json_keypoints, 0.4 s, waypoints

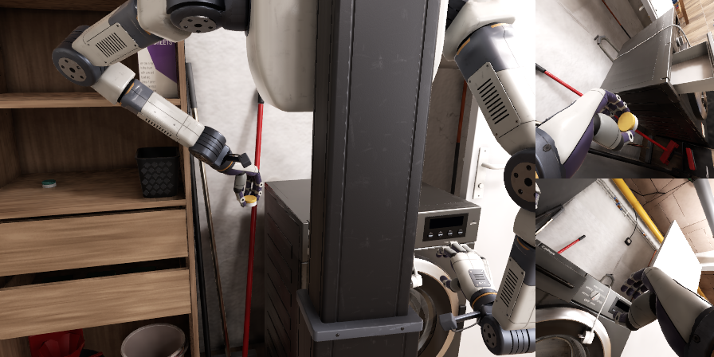R 148 -322 823, 92 -8 -38, 38 -4 92, 40, tips 15 19 124, 21 74 125, 4 74 125, -13 74 122, -27 77 109. L 415 109 926, 18 -11 -98, -65 73 -20, 31, tips 14 -25 124, 22 -71 125, 4 -71 125, -12 -64 122, -28 -66 109. Base. Camera -626 216 1263, 96 -15 -26, -15 -99 0
{"right": {"points": [37.4, -311.8, 868.9, 136.3, -320.6, 795.1, 159.3, -322.8, 850.6], "thumb": [14.8, 19.3, 124.3], "index": [20.9, 74.4, 125.0], "middle": [3.8, 74.4, 125.5], "ring": [-12.6, 74.4, 121.9], "little": [-27.3, 76.8, 108.9]}, "left": {"points": [393.6, 122.2, 1043.0, 398.6, 127.4, 920.5, 432.0, 90.1, 931.0], "thumb": [14.0, -24.5, 123.8], "index": [22.3, -70.7, 125.4], "middle": [4.0, -70.8, 125.3], "ring": [-12.4, -64.5, 121.8], "little": [-27.9, -65.8, 109.0]}, "base": [0.0, 0.0, 0.000]}

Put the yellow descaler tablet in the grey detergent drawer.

{"right": {"points": [37.3, -311.2, 868.9, 136.2, -320.1, 794.9, 159.3, -322.3, 850.9], "thumb": [14.8, 19.6, 124.3], "index": [20.9, 74.3, 125.0], "middle": [3.8, 74.5, 125.5], "ring": [-12.6, 74.4, 121.8], "little": [-27.4, 76.9, 108.9]}, "left": {"points": [393.7, 122.9, 1042.7, 403.5, 122.9, 921.7, 427.4, 96.6, 929.1], "thumb": [17.9, -56.3, 111.9], "index": [19.9, -50.0, 119.4], "middle": [4.3, -58.5, 121.3], "ring": [-12.4, -64.8, 121.8], "little": [-27.8, -65.7, 109.0]}, "base": [8.8, -90.2, -0.158]}
